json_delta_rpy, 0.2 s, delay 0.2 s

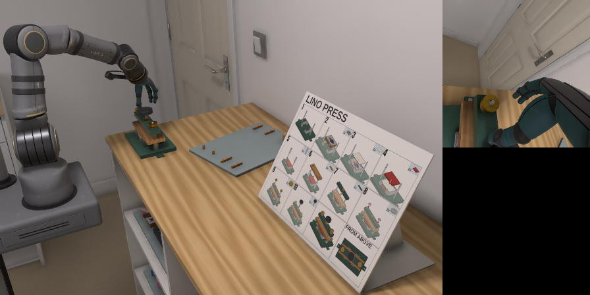R 431 244 1068, 0 -1 -100, 72 69 -1, 64, tips 20 0 104, 21 76 105, 6 76 105. Base. Camera 33 -1323 1652, 35 83 -43, 91 -41 -7

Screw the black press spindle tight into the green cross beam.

{"arm": {"position": {"x": -12.0, "y": -28.0, "z": 0.0}, "grip": 0.73, "thumb": {"thumb_x": -2.9, "thumb_y": -0.9, "thumb_z": 0.2}}}
